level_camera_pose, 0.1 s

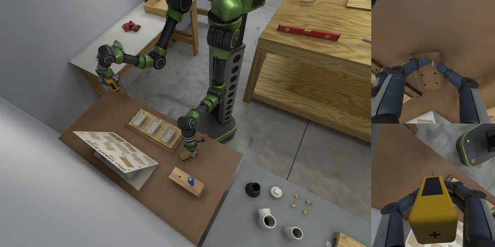R -565 814 805, 1 100 1, 99 -1 11, 35, tips 0 -26 144, 12 27 146, -12 27 146. L -73 1014 401, 0 100 1, 18 1 -98, 52, tips 0 16 145, 12 -17 147, -12 -90 139. Base. Camera 1907, -10 86 51, 99 11 0
R359703451501600501599499511035t500500500i500500500m500500500 L482753350500600501518501402052t500500500i500500500m500500500 B500500500

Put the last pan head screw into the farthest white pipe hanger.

R359703451501600501599499511020t500532487i500471489m500472490 L482754350500600500517500401053i500500499m500500501
